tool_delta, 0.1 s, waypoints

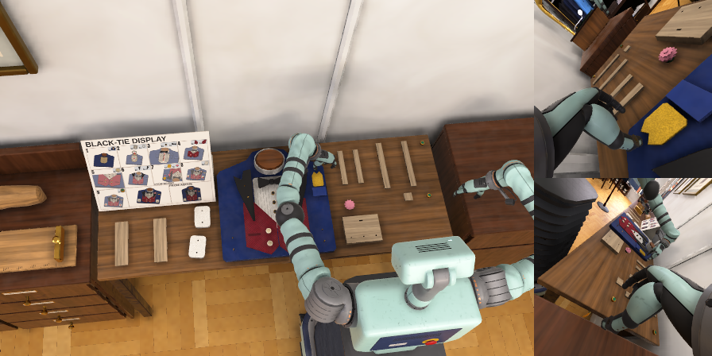R 746 1763 721, 0 100 -1, -100 0 9, 40, tips 13 3 104, 12 76 105, 6 36 63. L 273 1860 868, 1 100 -2, -99 1 -11, 32, tips 13 -9 105, 13 -69 106, 6 -37 62. Base. Camera 2761, 3 91 40, 100 -3 0

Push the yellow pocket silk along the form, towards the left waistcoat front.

R501501499500500500501t500500500i500501500m500500499 L499500504500499500499t500501500i500499500m500500499 B500499500
